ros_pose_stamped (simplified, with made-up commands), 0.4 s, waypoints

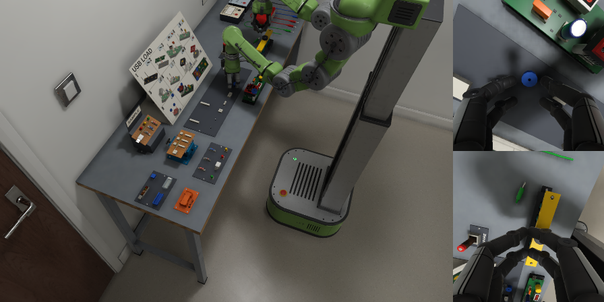R 474 -284 986, 0 0 -100, -97 -24 0, 0, tips 18 -7 146, 18 6 146, -18 5 146, -18 -8 146. L 508 11 879, -1 0 -100, -51 86 1, 34, tips 18 25 147, 18 -25 147, -18 -25 146, -18 25 146. Base. Camera 87 1127 1997, 22 -54 -81, -93 -37 -1
right_pose: {position: {x: 0.4740, y: -0.2844, z: 0.9860}, orientation: {x: 0.786, y: -0.618, z: 0.000, w: 0.001}}
right_gripper: {position: 0.0000}
right_thumb: {thumb_x: 0.0185, thumb_y: -0.0072, thumb_z: 0.1459}
right_index: {index_x: 0.0184, index_y: 0.0058, index_z: 0.1462}
right_middle: {middle_x: -0.0184, middle_y: 0.0053, middle_z: 0.1457}
right_ring: {ring_x: -0.0184, ring_y: -0.0077, ring_z: 0.1459}
left_pose: {position: {x: 0.5083, y: 0.0113, z: 0.8785}, orientation: {x: 0.267, y: -0.964, z: -0.002, w: 0.002}}
left_gripper: {position: 0.0344}
left_thumb: {thumb_x: 0.0184, thumb_y: 0.0250, thumb_z: 0.1470}
left_index: {index_x: 0.0184, index_y: -0.0254, index_z: 0.1465}
left_middle: {middle_x: -0.0184, middle_y: -0.0248, middle_z: 0.1464}
left_ring: {ring_x: -0.0184, ring_y: 0.0253, ring_z: 0.1461}
base: {forward: 0.0000, left: 0.0000, turn_left: 0.000}

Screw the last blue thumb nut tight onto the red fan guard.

right_pose: {position: {x: 0.4738, y: -0.2845, z: 0.9861}, orientation: {x: 0.786, y: -0.618, z: 0.000, w: 0.001}}
right_thumb: {thumb_x: 0.0185, thumb_y: -0.0045, thumb_z: 0.1448}
right_index: {index_x: 0.0184, index_y: 0.0030, index_z: 0.1452}
right_middle: {middle_x: -0.0184, middle_y: 0.0019, middle_z: 0.1442}
right_ring: {ring_x: -0.0184, ring_y: -0.0046, ring_z: 0.1447}
left_pose: {position: {x: 0.5080, y: 0.0104, z: 0.8708}, orientation: {x: 0.266, y: -0.964, z: -0.001, w: 0.001}}
left_gripper: {position: 0.0338}
left_thumb: {thumb_x: 0.0184, thumb_y: 0.0236, thumb_z: 0.1466}
left_index: {index_x: 0.0184, index_y: -0.0253, index_z: 0.1459}
left_ring: {ring_x: -0.0184, ring_y: 0.0254, ring_z: 0.1461}
base: {forward: 0.0001, left: 0.0000, turn_left: 0.000}
